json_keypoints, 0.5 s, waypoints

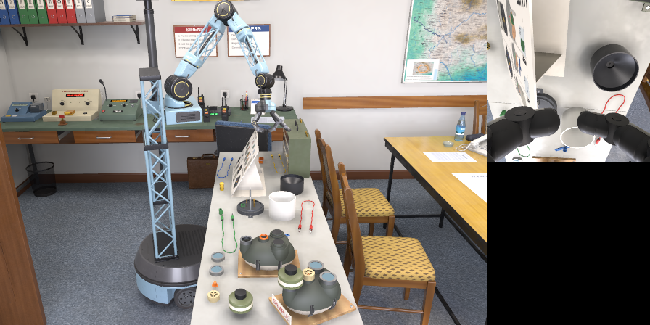R 498 -309 325, -5 -25 -97, 98 -21 1, 16, tips 0 -21 158, 30 122 159, 0 18 160, -30 122 159. Camera -158 -2461 1024, 22 90 -36, 97 -24 -2
{"arm": {"points": [503.2, -279.1, 440.5, 480.1, -305.7, 324.3, 515.3, -313.2, 324.7], "thumb": [0.0, -20.9, 157.9], "index": [30.3, 122.3, 159.2], "middle": [0.0, 18.4, 159.9], "ring": [-30.3, 122.2, 159.2]}}

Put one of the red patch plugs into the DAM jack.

{"arm": {"points": [478.0, -436.8, 384.4, 483.8, -504.5, 283.8, 518.5, -505.4, 292.9], "thumb": [0.0, -20.8, 157.9], "index": [30.3, 125.6, 156.0], "middle": [0.0, 18.4, 160.6], "ring": [-30.3, 125.5, 156.0]}}
